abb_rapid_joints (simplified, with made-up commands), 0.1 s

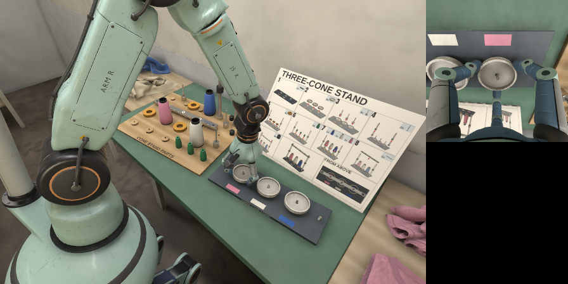R joints 31 21 123 11 27 -96, 314 -209 818, 0 -1 -100, 57 82 0, 62, tips 0 -39 146, 33 19 146, -35 20 146. Torso joints 210. Base. Camera -157 -409 1397, 62 42 -66, 55 -84 -1
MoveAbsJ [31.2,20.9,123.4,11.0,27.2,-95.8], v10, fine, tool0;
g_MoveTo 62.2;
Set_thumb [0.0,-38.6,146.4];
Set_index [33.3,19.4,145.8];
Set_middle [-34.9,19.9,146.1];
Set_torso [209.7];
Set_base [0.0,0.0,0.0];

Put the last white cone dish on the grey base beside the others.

MoveAbsJ [31.2,21.3,123.4,11.2,26.9,-95.9], v20, fine, tool0;
g_MoveTo 47.2;
Set_thumb [0.0,-25.0,143.5];
Set_index [18.8,10.7,141.7];
Set_middle [-18.5,9.3,141.2];
Set_base [-0.1,-0.1,0.0];
